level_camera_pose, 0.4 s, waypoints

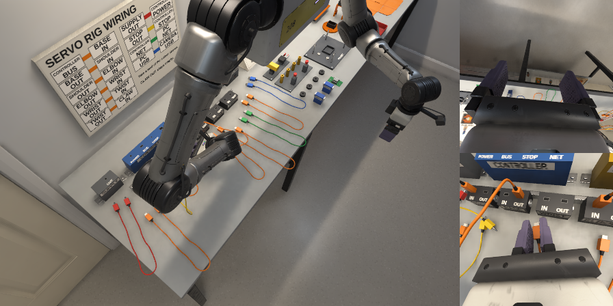R -138 916 555, -75 62 23, 32 3 95, 15. L 541 816 591, 0 100 0, -61 0 -79, 94. Base. Camera 1760, 0 86 51, 100 0 0
R466729389425562523532503595015 L635704398500600500439500421094 B500500500

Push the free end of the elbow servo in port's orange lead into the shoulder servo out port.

R462711389446582519540506592000
